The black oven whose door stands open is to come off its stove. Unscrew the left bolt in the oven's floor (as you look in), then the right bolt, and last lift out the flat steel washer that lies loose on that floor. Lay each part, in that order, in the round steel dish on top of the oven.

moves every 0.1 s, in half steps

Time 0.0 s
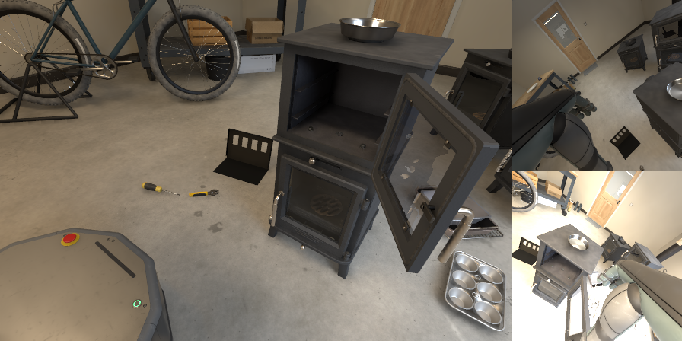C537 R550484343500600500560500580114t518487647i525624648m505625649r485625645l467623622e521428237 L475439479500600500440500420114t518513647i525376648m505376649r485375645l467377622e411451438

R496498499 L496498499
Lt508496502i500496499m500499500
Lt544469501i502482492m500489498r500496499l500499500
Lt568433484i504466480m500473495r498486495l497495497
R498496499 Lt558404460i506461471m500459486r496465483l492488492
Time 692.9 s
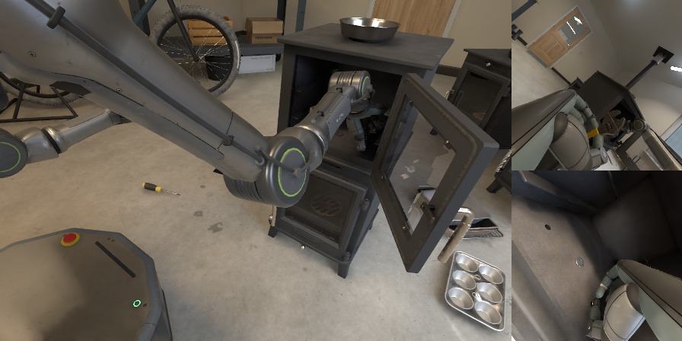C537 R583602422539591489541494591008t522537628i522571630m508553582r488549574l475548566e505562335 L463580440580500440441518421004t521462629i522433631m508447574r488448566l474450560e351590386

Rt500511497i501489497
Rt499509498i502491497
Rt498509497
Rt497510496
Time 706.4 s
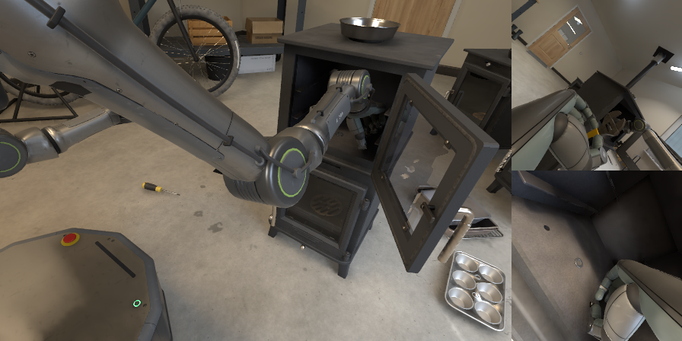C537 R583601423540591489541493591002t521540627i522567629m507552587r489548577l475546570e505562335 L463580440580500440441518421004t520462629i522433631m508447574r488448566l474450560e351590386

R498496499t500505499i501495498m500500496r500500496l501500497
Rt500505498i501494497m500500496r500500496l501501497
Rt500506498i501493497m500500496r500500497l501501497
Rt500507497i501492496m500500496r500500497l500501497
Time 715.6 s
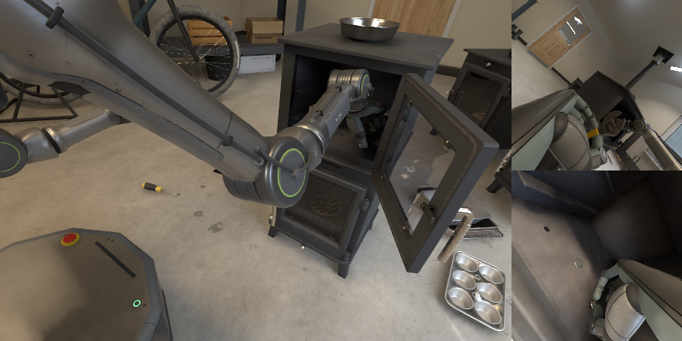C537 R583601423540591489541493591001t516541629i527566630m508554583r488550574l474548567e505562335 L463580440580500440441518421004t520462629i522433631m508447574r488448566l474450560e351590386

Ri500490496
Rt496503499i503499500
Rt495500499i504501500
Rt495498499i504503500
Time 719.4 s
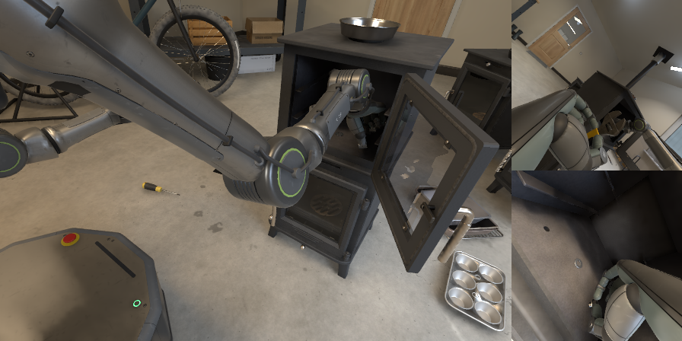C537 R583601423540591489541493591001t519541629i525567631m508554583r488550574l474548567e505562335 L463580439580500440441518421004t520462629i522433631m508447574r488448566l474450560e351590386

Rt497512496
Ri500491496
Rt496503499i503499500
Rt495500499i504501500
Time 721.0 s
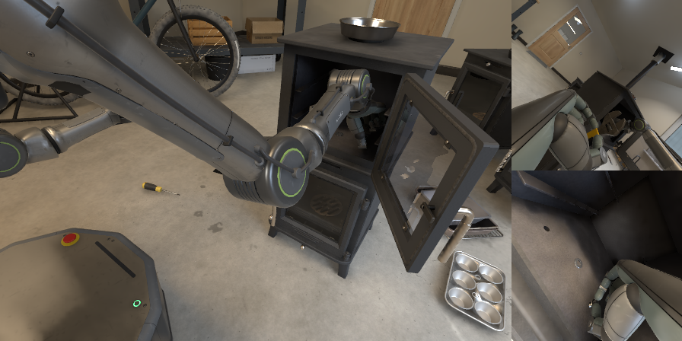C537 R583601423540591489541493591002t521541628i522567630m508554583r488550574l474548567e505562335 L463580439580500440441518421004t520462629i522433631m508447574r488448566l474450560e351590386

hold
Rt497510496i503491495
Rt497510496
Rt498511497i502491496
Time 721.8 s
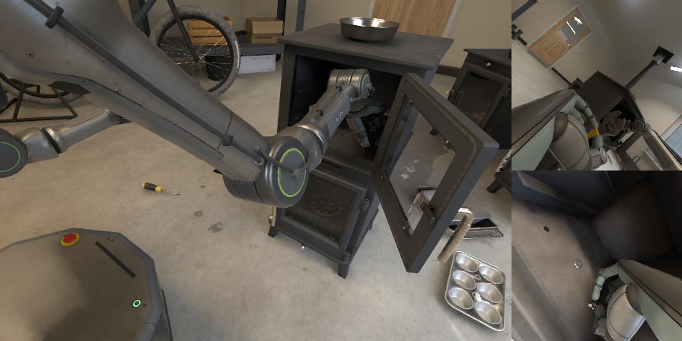C537 R583601423540591489541493591000t512543628i530564630m508554583r488550574l474548567e505562335 L463580440580500440441518421004t520462629i522433631m508447574r488448566l474450560e351590386

Rt496497499i503504500
Rt502495500i499506501
Rt509496500i493505500
Rt512497500i490504500
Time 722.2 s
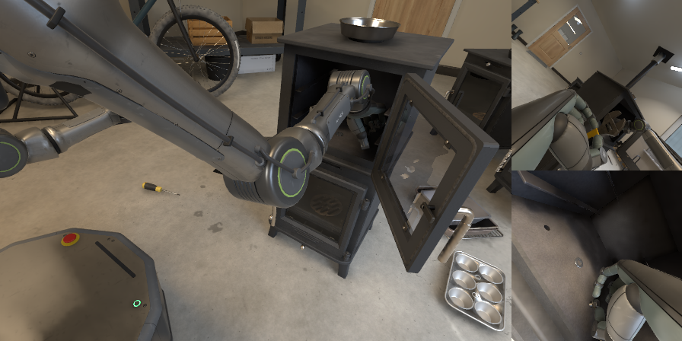C537 R583602422540591489541493591006t515538628i527571630m508554583r488550574l474548567e505562335 L463580440580500440441518421004t520462629i522433631m508447574r488448566l474450560e351590386

Ri492501500
Rt505503499i497496499
Rt501508498i500491498
Rt501511497i502489497
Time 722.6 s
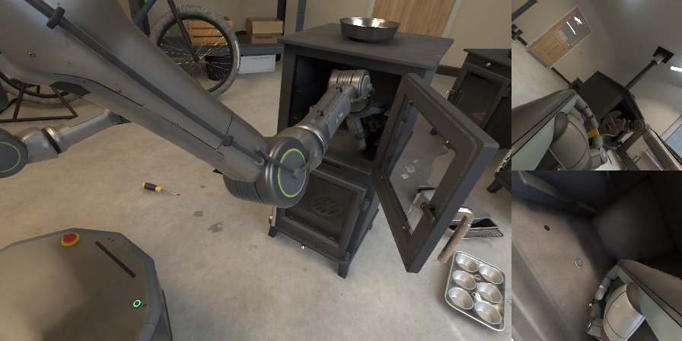C537 R583601423540591489541493591002t522540627i522568630m508554583r488550574l474548567e505562335 L463580440580500440441518421004t520462629i522433631m508447574r488448566l474450560e351590386

Rt499509497
Rt498509497i501491496
Ri502491495
Rt497509496
Rt497510496i504491495
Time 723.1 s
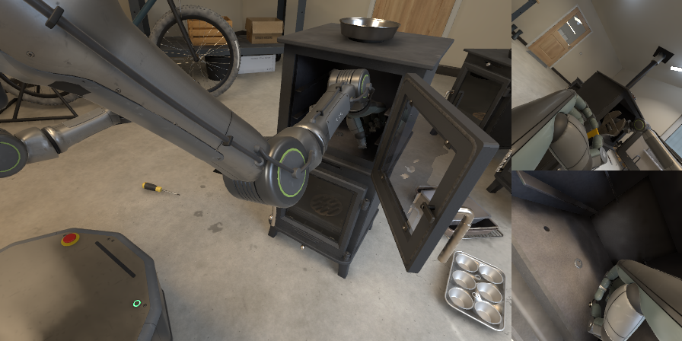C537 R583601423540591489541493591002t521541628i523567631m508554583r488550574l474548567e505562335 L463580439580500440441518421004t520462629i522433631m508447574r488448566l474450560e351590386

Rt496510496i503490495
Rt497511496
Rt497511496
Rt498512496i499492496
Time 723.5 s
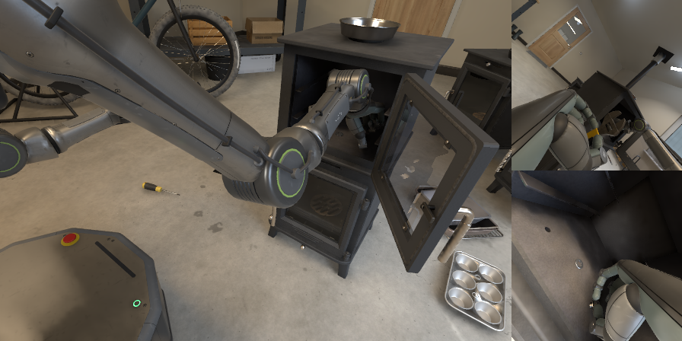C537 R582601423540591489541493591000t516541629i528564629m508554583r488550574l474548567e504562335 L463580440580500440441518421004t520462629i522433631m508447574r488448566l474450560e351590386

Rt495502499i503500500
Rt494500499i505503501
Rt495498499i504505501
Rt499496500i500506501
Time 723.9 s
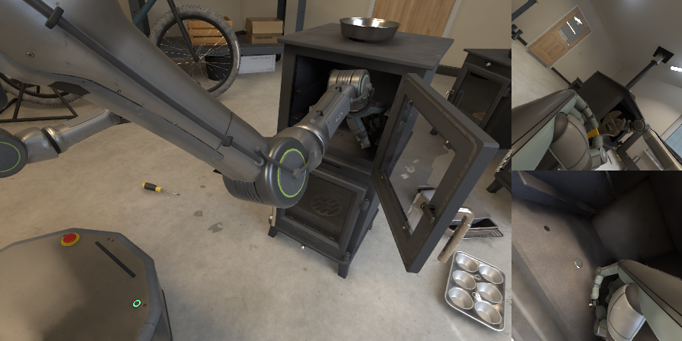C537 R583601422540591489541493591000t510542628i532565629m508554583r488550574l474548567e505562335 L463580439580500440441518421004t520462629i522433631m508447574r488448566l474450560e351590386

Rt506496500i495506501
Rt510496500i490505501
Rt511497500i491503500
Rt507501499i495499499
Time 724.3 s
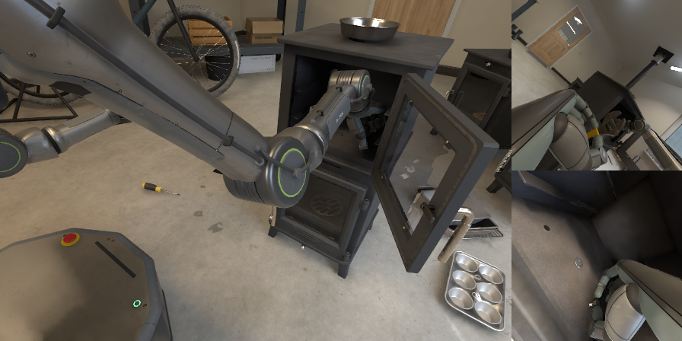C537 R583601422540591489541493591008t519537628i523572630m508554583r488550574l474548567e505562335 L463580440580500440441518421004t520462629i522433631m508447574r488448566l474450560e351590386

Rt503506498i499493498
Rt501511497i501489497
Rt498510498i501490497
hold
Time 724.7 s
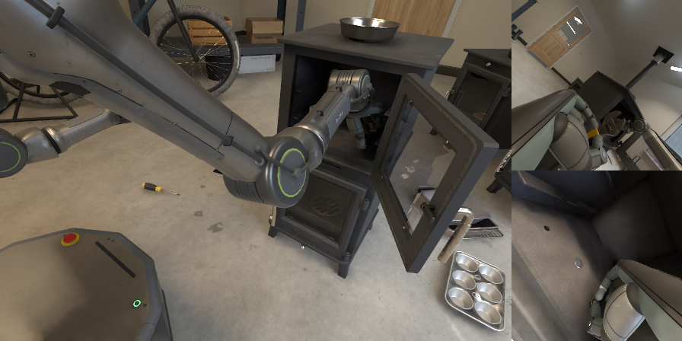C537 R583601423540591489541493591002t522540628i522567629m508554583r488550574l474548567e505562335 L463580440580500440441518421004t520462629i522433631m508447574r488448566l474450560e351590386

Ri502492497
Rt498509496
Rt497509496i503491496
Rt497510496i503491496
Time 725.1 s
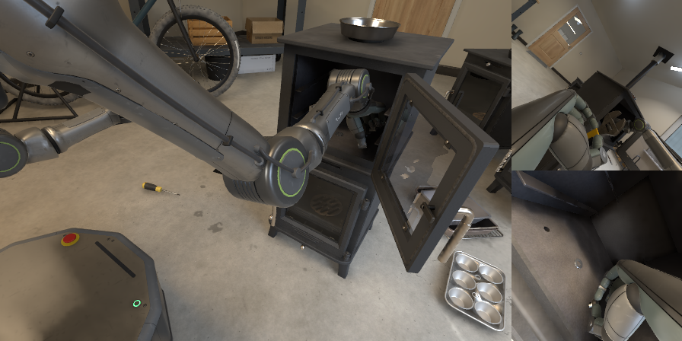C537 R583601423540591489541493591001t520541628i524566630m508554583r488550574l474548567e505562335 L463580440580500440441518421004t520462629i522433631m508447574r488448566l474450560e351590386

Rt497511496
Rt498511496i501491496
Rt499511496
Rt496502500i502499500
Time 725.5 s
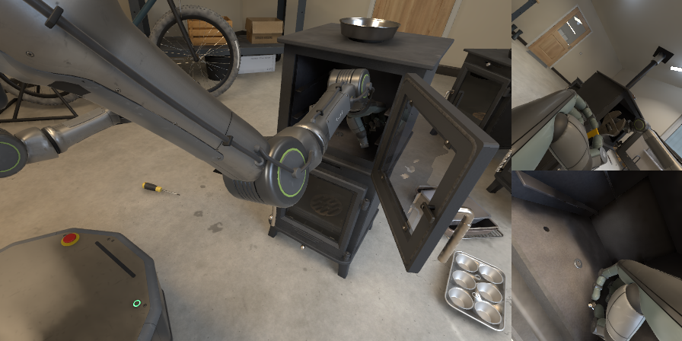C537 R583601423540591489541493591000t514542628i529564630m508554583r488550574l474548567e505562335 L463580439580500440441518421004t520462629i522433631m508447574r488448566l474450560e351590386

Rt495500499i503502500
Rt495498499i504503500
Rt498496500i502505501
Rt504496500i497506501
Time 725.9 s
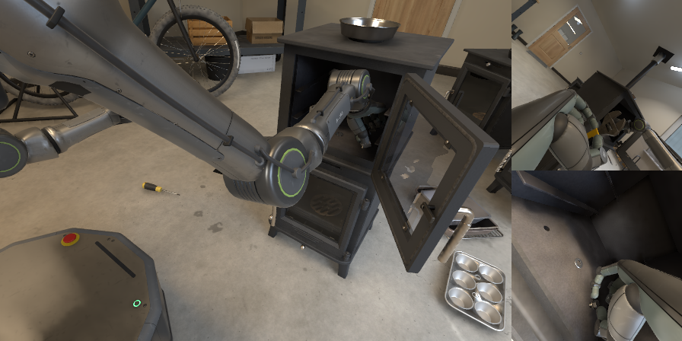C537 R583601422540591489541493591001t509541628i532567630m508554583r488550574l474548567e505562335 L463580440580500440441518421004t520462629i522433631m508447574r488448566l474450560e351590386

Rt510496500i492505500
Rt511497500i490503500
Rt508499500i493500500
Rt504504499i498495499
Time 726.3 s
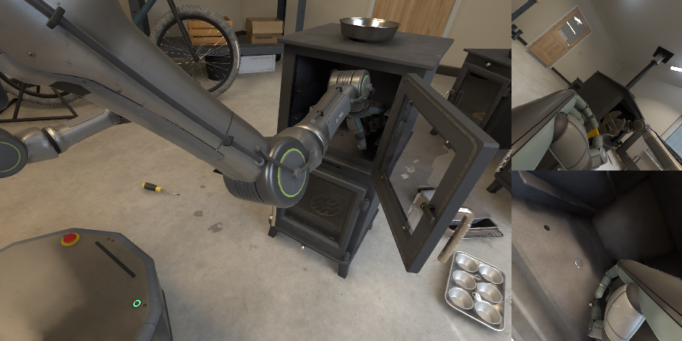C537 R583601422540591489541493591007t521537628i522572630m508554583r488550574l474548567e505562335 L463580440580500440441518421004t520462629i522433631m508447574r488448566l474450560e351590386

Rt502509497i501491497
Rt501511497i502489497
Rt498509498i501491497
hold
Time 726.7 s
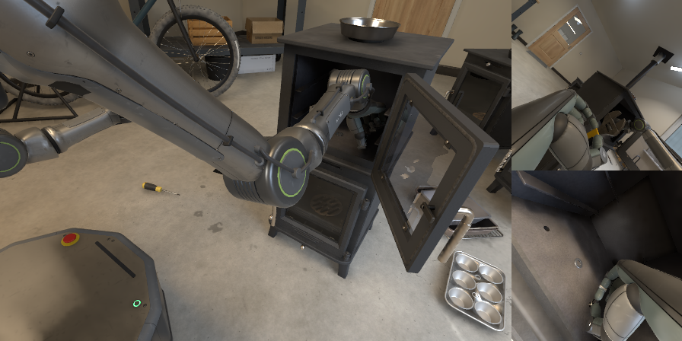C537 R583601423540591489541493591002t522540628i522567630m508554583r488550574l474548567e505562335 L463580439580500440441518421004t520462629i522433631m508447574r488448566l474450560e351590386

Rt497509496i502491495
Ri503491495
Rt497510496
Rt497511496i503490495
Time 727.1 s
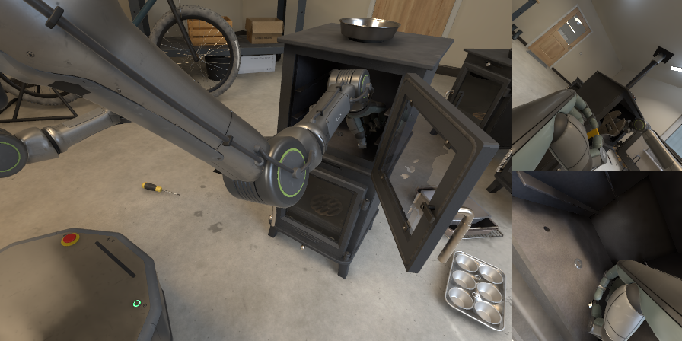C537 R583601423540591489541493591002t520541628i524567630m508554583r488550574l474548567e505562335 L463580439580500440441518421004t520462629i522433631m508447574r488448566l474450560e351590386

Rt496511496
Rt497512496
Ri499491496
Rt496502499i503501501
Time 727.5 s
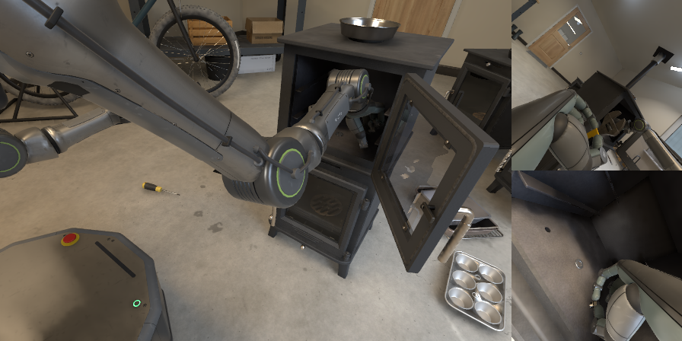C537 R582601423540591489541493591000t514542629i529563629m508554583r488550574l474548567e504562335 L463580440580500440441518421004t520462629i522433631m508447574r488448566l474450560e351590386

Rt494499499i504504501
Rt495498499i503506501
Rt500496500i499506501
Rt507496500i494506501
